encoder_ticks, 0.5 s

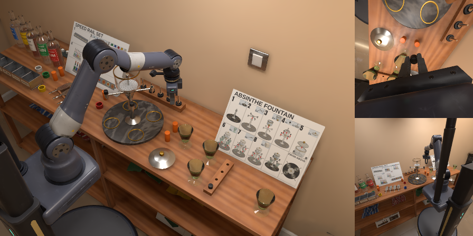R joints 17 46 65 0 70 36, 580 -163 222, 0 -1 -100, 80 60 0, 19. Torso joints 539. Base. Camera -373 -870 1290, 58 41 -71, 58 -82 0
2246,2566,2785,2044,2839,2455,19,539,0,0,2048

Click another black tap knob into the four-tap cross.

2190,2545,2780,2044,2866,2478,0,539,0,0,2048
